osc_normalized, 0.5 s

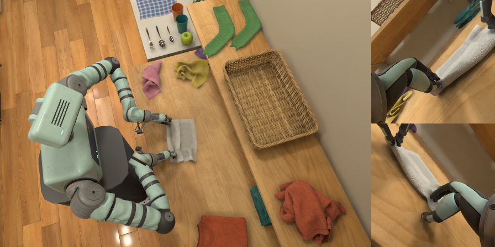R 368 -71 818, 18 2 -98, 98 7 18, 40, tips 13 13 104, 18 66 105, 3 66 105. L 421 106 835, 45 -10 -88, -86 20 -47, 0, tips 13 -30 105, 18 -42 105, 3 -41 105. Base. Camera 399 -444 2130, 8 37 -93, 96 -28 -4

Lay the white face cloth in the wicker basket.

[0.093, 0.000, -0.014, 0.000, 0.000, 0.000, 0.01, 0.000, 0.000, 0.000, 0.000, 0.000, 0.000, 0.000, 0.000, 0.000, 0.000, 0.000, 0.000, 0.000, 0.000, 0.000, 1.00, 0.000, 0.000, 0.000, 0.000, 0.000, 0.000, 0.000, 0.000, 0.000, 0.000, 0.000, 0.000]
